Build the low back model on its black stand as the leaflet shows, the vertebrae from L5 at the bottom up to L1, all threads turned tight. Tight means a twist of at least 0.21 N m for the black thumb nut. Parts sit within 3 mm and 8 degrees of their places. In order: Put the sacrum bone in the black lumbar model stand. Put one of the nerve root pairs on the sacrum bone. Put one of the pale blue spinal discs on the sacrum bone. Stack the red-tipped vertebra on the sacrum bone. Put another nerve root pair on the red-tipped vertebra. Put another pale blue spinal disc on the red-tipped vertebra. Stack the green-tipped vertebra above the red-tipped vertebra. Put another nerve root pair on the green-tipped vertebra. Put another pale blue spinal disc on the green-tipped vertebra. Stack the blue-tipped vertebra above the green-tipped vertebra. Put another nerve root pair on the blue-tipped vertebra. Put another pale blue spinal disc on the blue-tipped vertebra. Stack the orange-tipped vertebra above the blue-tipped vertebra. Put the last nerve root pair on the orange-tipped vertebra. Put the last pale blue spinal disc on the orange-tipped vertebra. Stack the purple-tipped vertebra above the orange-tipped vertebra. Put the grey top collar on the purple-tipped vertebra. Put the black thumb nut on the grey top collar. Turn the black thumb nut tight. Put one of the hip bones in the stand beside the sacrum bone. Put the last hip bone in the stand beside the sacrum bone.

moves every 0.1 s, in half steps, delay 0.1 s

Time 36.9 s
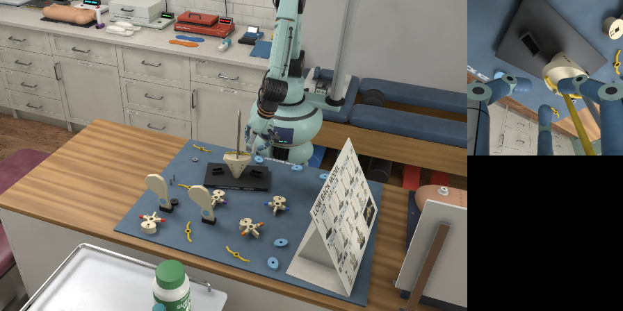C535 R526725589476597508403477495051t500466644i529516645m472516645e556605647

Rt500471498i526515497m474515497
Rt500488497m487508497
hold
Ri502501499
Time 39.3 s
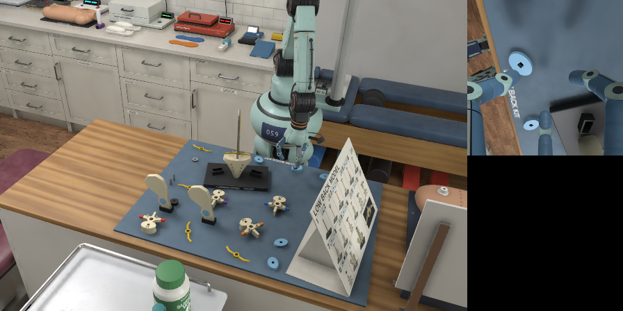C535 R567743596497600500423498436069t500457647i536521646m464521646e567607643

R527512513498486496500
R519508508498490496500
R512504505
R506502503500498498500
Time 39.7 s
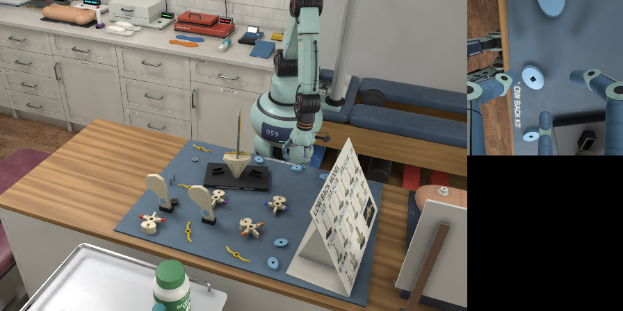C535 R573745599499600500431499428070t500457647i537521646m463522646e569607642

hold
hold
R500516502
R502532502500498500500
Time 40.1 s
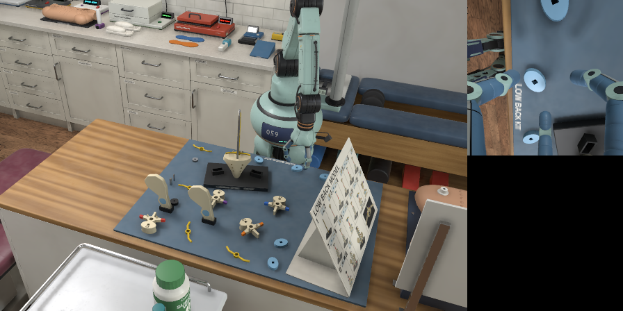C535 R574746600500600500432500427070t500457647i537521646m463522646e569607642

R502538500
R500534500500498500500
R500530500
R500526500
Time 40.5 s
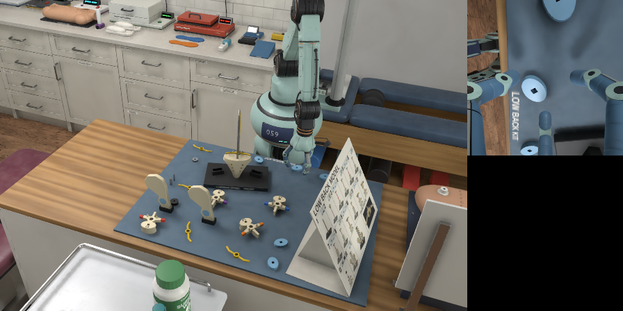C535 R574753600500600500433500426070t500457647i537521646m463522646e570611636

R500516500
hold
hold
Rt500506500i495497500m505497500
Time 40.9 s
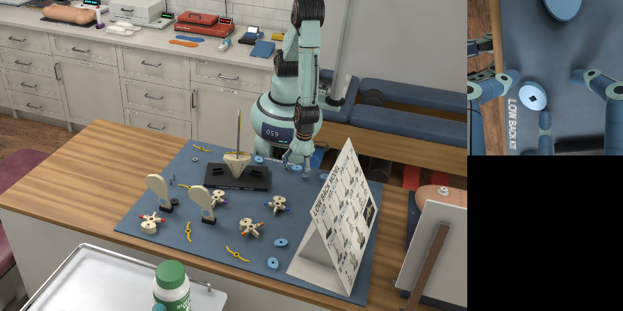C535 R574756600500600500433500426070t500457647i537521646m463522646e570614633

Rt500512500i490494500m510494500
Rt500512500i490494500m510494500
Rt500510500i491495500m509494500
Rt500502499i498499499m503498499
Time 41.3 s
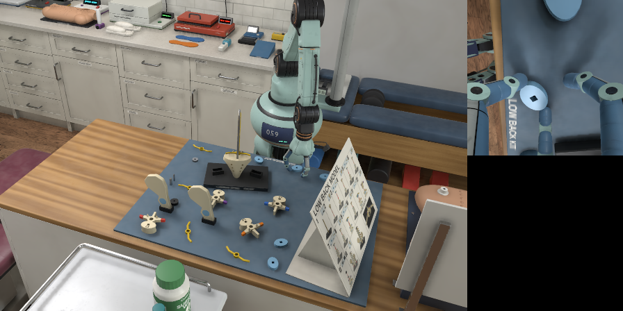C535 R574756600500600500433500426051t500467647i528516646m471518647e570614633

Rt500505498i496498498m507495497
Rm507494497
Rt500508497i494497498m508492497
Rt500508498
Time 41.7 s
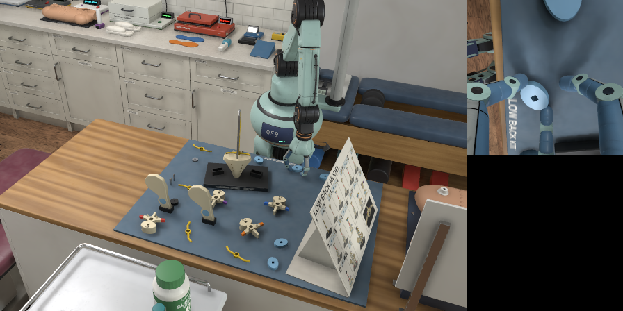C535 R574756600500600500433500426046t500467647i524514645m473518646e570614633

hold
Ri499499500
hold
hold
R500480500m506490498
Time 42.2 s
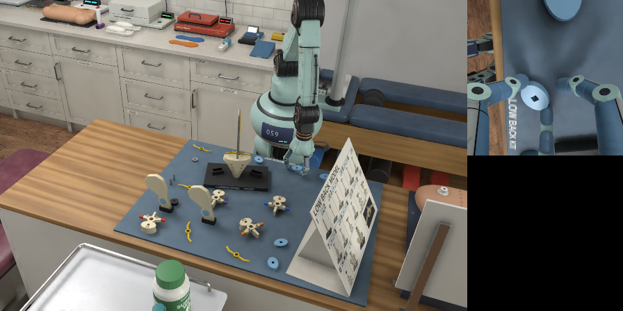C535 R574756600500600500433500426043t500468646i520512644m473518646e570614633

R498456498
R489434493500502500500
R473420487502504502500
R452410479502508502500
